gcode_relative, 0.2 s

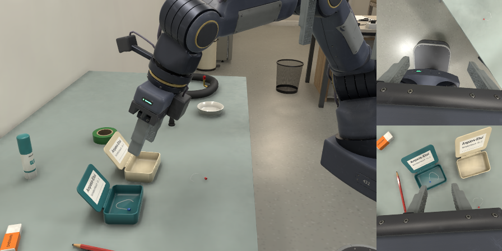R 674 -258 935, 20 -32 -92, -85 -52 -1, 45. L 442 -58 1109, 0 0 -100, 0 -100 0, 110. Camera 962 236 1227, -56 -71 -42, -79 62 0

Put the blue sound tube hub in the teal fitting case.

M2
